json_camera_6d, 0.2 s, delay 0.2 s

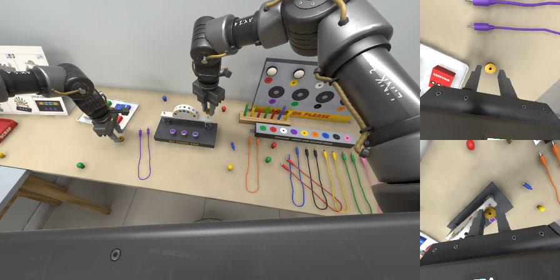R -6 -118 666, -1 54 84, 79 52 -33, 25. L -400 -20 728, -1 53 85, 2 84 -53, 37. Base. Camera 642, 0 -54 -84
{"right": {"position": [-0.006, -0.118, 0.666], "rotation": [0.616, -0.662, 0.427, 0.788, 0.522, -0.328], "gripper": 0.025}, "left": {"position": [-0.400, -0.020, 0.728], "rotation": [1.000, -0.018, 0.018, 0.025, 0.845, -0.534], "gripper": 0.037}, "base": [0.000, 0.000, 0.000]}

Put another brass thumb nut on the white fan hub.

{"right": {"position": [-0.005, -0.118, 0.666], "rotation": [0.616, -0.662, 0.427, 0.788, 0.522, -0.327], "gripper": 0.000}, "left": {"position": [-0.400, -0.017, 0.730], "rotation": [1.000, -0.018, 0.017, 0.025, 0.845, -0.535], "gripper": 0.037}, "base": [0.000, 0.000, 0.000]}
